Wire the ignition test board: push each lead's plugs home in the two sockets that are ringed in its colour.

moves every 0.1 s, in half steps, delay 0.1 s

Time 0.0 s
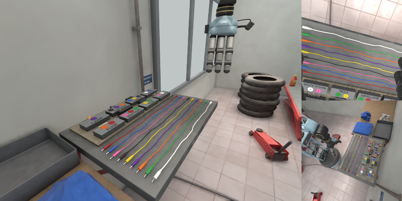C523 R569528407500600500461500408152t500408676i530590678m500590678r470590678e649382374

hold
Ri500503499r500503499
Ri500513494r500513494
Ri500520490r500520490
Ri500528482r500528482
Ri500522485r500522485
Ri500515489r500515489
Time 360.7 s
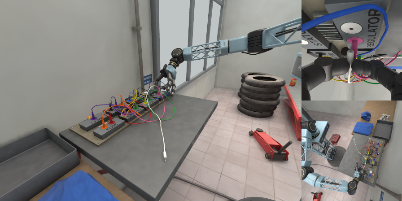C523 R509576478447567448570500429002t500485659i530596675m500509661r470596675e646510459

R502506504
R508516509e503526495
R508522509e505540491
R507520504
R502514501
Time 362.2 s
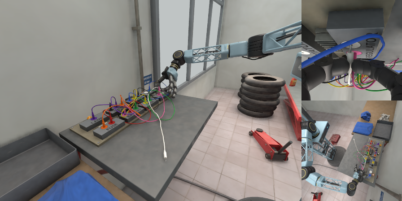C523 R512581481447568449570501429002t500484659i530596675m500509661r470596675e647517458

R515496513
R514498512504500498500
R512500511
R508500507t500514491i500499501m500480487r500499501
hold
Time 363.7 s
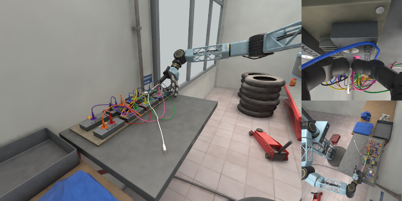C523 R516581485449570450570501429002t500485659i530594676m500509661r470595676e647516458

R499526497e498524495
R499522497
R498516496
R498510496
hold
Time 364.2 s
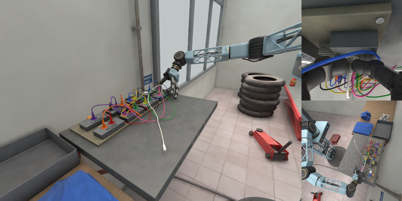C523 R516584485449570451570501429001t500484659i530594676m500509661r470595677e647520457

hold
R498510496
R498512496
R498514496
R498518496
hold
Re498516496
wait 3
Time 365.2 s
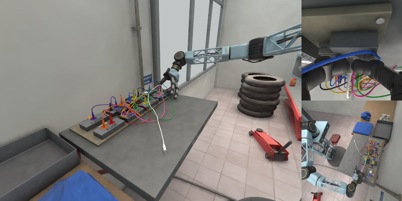C523 R516584485449570451570501429002t500484659i530594676m500509661r470595677e647521457

hold
R496514495t500520485i500504499m500470477r500504498
R498510496t500508492i500516492m500487489r500516491
R498506496t500496498i500524486m500506498r500517491
R498502496t500491500i500521487m500513500r500521487
Rt500490501i500517487m500515501r500517488
Rt500493501m500511502
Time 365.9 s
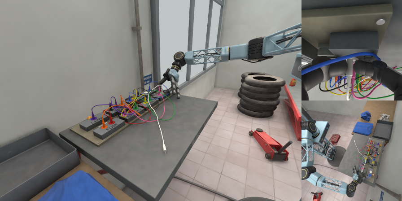C523 R516585485449570450570500429012t500480658i530618663m500516659r470615665e647521457

Rm500504501r500507494
R500498500i500503497
R503490502506504494500i500503497m500499500r500502498
R505478503512510486500i500503497
R509464505519514479500t500501500i500503497
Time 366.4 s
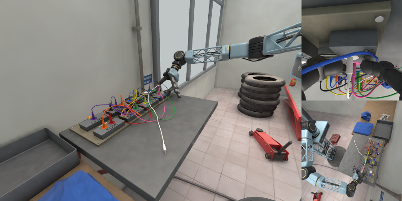C523 R516584485450573453569500428024t500475658i530619662m500523660r470624658e648519457

R509458508524516474500i500503497r500502498
R509454508524518470500i500503497r500503497
R508452502525516468500e482388511
R504436481524508465500e469392506
R500420459524498465500e458390501
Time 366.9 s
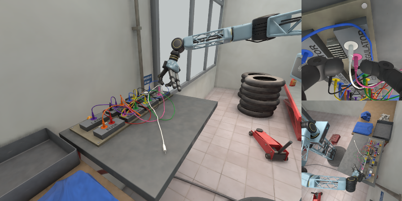C523 R519573487466591476558500419023t500476658i530616665m500522660r470622659e649494460

R494414430522488469500i500506495e451388497
R490424405518478471500e447398493
R487446385512472479500e449424492
R487470373507470483500i500505496e454448492
R488492367502468488500i500505496e459470495
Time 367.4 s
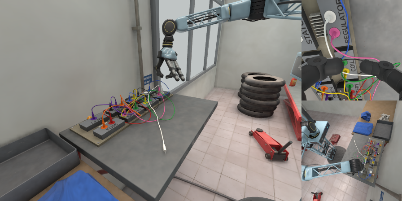C523 R517555465490599489569499428023t500476658i530618663m500522660r470622659e638469459

R488504367500468491500i500505496e458484497
R489510365498468495500i500504496e458490497
R489512365498470495500i500503497e451498497
R487510364498470495500e440500496
R486512366498470495500e432500494
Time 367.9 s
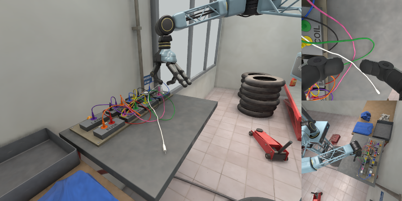C523 R515557431500599490586495449023t500476658i530624658m500522660r470622659e627463458

R490512368501470494500e427496491
R490512368501470494500e424496489
R488512367500470496500e415500484
R488512367500470496500e408502480
R490510368501470494500e400500473
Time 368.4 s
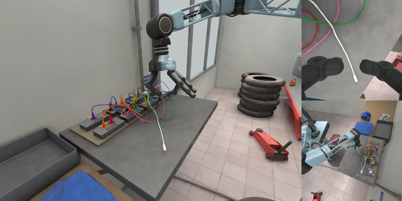C523 R511560397507599492596491473023t500476658i530624657m500522660r470622659e608462455

R490512368503470495500e394504468
R489522374502472497500e393510462
R490534384502474497500e397520462
R493550402502478497500e406530463
R495564419502482497500e419540468
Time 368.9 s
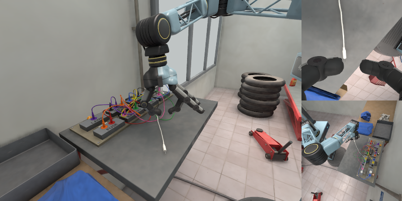C523 R509566366512599498599488498023t500476658i530624657m500522660r470622659e581464447

R496570438501488498500e433544472
R497572452502490501500e444544473
R499562465502494501500e457540478
R500548475502496501500
R501526487500498500500
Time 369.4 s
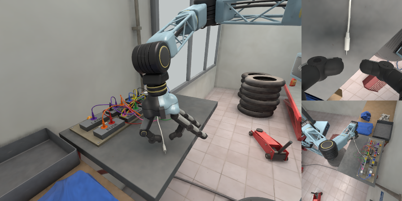C523 R508583352514599501599486507023t500476658i530624657m500522660r470622659e564474439

R500510496
R500500500
hold
R501500503t500501500m500498500r500503498
R499508513500502500500t500505500m500495500
R497520526500504500500m500495500
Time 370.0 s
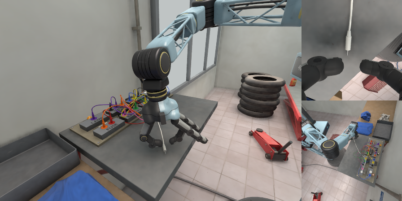C523 R508585351514599501599486507023t500476658i530624657m500522660r470623659e562476438

R496530535500506500500m500495500
R496536535500508500500t500504500m500495500e517524514
R498532524m500495500e514524512
R500524509t500503500m500495500
R500512500t500504500m500495500
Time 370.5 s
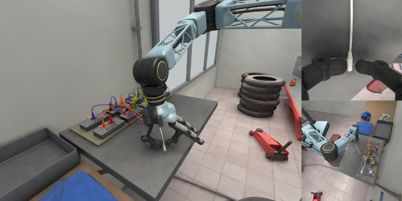C523 R507592359514599500599486503010t500481658i530624657m500515660r470625657e565480441

R501506498t500504500m500495500
Rt500505500m500495500
Rt500505499
Rt500501498m500497498r500499501
Rt500502497i500495504m500494495r500495504
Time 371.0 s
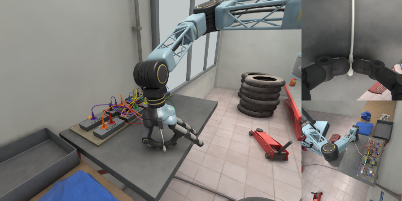C523 R507594359514599500599486503002t500485659i530624657m500510662r470625657e565481441

Rt500504496i500493506m500491494r500493506
Ri500493506r500492506
R500498500t500507496i500492506m500490494r500492506
R499480502t500510494i500492506m500485491r500492506
R501458503500502500500t500512493i500492506m500481488r500492505e510476503
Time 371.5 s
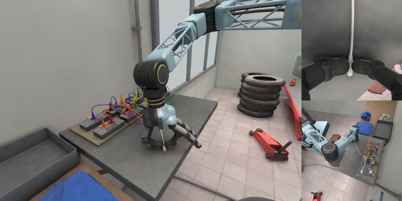C523 R507594359514599501599486503002t500484658i530617663m500510660r470616663e565481441

R499430511502508501500i500492505r500492505e518460505
R495408520503518502500t500513492i500492505r500492505e529442510
R492392535506530501500i500492505r500492505e536426509
R491388545508540498500i500492505r500492504e536416502
R487390555511548497500i500493504r500491504e538416501
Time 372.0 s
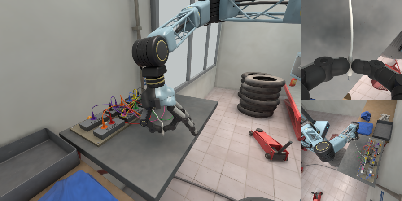C523 R506576362513599501599488491002t500484659i530605671m500509660r470605671e571469443

R484398560511552497500i500496502r500493504e538422498
R486418566511554497500e532436495
R485442567512554495500i500498501r500497502e525448493
R484466569513556493500e515464494
R483482571511556493500e507476495
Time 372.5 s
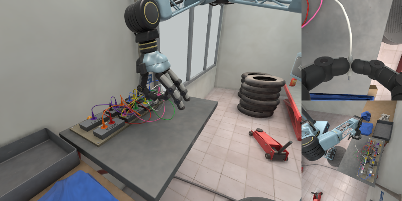C523 R503552378516599504584488447002t500484659i530599675m500509660r470596676e580451442

R483494571511556493500e503484495
R483498571509554492500e500492496
R483498571510554490500e498496496
R484498573509554489500e495498497
R485500572509554489500e494502499
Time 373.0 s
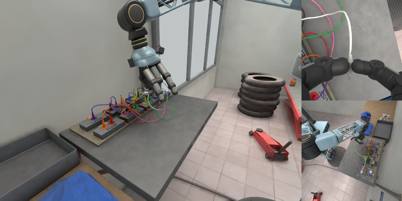C523 R499550396525597502548490413002t500484659i530597676m500509660r470594677e581447441

R483498571506554490500e496504500
R483498571506554490500e493510501
R484498573505554487500
R484500573502554488500
R486500573502554488500
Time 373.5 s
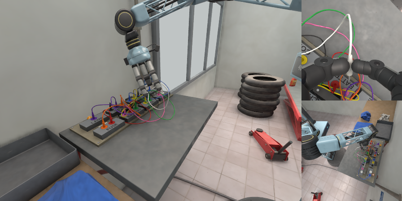C523 R495549414534594492500492400002t500484659i530597676m500509660r470594677e579449441

R486500573501554487500e494526506
R486498573500554488500e493530508
R484500573498554487500e493536508
R486498573497554489500
R486500573495554488500
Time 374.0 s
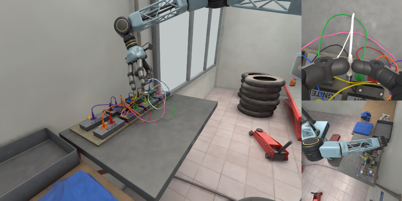C523 R491548433536590474452494412002t500484659i530597676m500509660r470594677e577456443

R486500573494554490500
R486500573493554489500
R488498574492554491500
R489500572491554492500e499548511
R489500572492554493500e500548512
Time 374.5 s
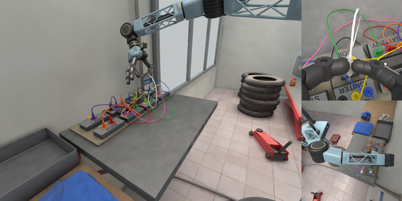C523 R488548451527584453416496446002t500484659i530597676m500509660r470594677e575465444

R489500572490554494500
R489500572490554494500
R489500572489554496500
R489500572489554499500
R491502569488554500500
